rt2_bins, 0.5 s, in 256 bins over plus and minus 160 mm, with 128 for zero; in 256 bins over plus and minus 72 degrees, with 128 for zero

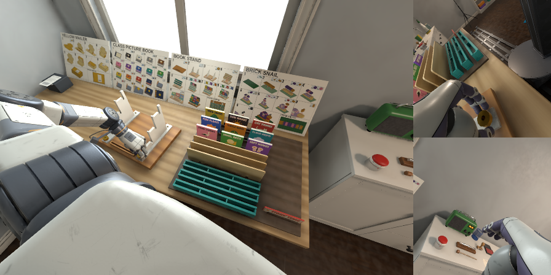R 501 -405 378, 53 0 -85, 85 0 53, 96, tips 15 -12 123, 21 106 124, 4 106 125, -13 107 122, -28 104 102. L 261 561 54, 0 -1 -100, -19 98 -1, 28, tips 15 -25 124, 24 -68 125, 6 -68 125, -10 -42 59, -22 -40 54. Base. Head 37 52. Camera 110 45 750, 49 36 -79, 60 -80 0

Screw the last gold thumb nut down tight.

0 128 128 128 128 128 128 0 128 128 128 128 128 128 128 128 128 128 128 128 128 128 128 128 128 128 128 129 195 182 128 128 128 128 130 128 128 129 128 128 130 133 128 129 132 128 128 128 128 128
